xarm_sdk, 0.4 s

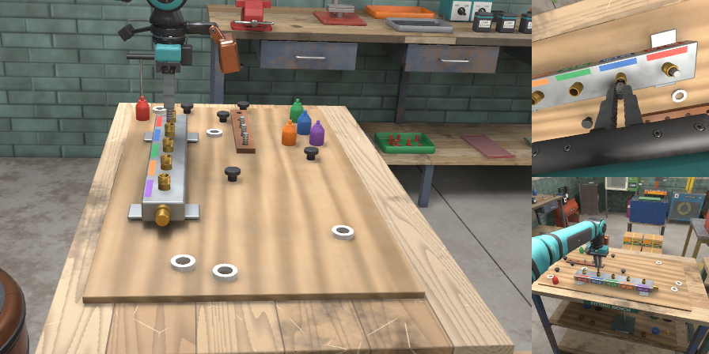R 660 -26 131, 0 0 -100, -7 100 0, 11. Camera 789 -1309 525, 5 92 -40, 100 -4 5
arm.set_servo_cartesian([659.9, -25.7, 131.1, 179.9, -0.2, -176.1])
arm.set_gripper_position(84)

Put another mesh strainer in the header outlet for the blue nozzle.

arm.set_servo_cartesian([659.6, -24.2, 129.8, 179.9, -0.2, -176.1])
arm.set_gripper_position(69)
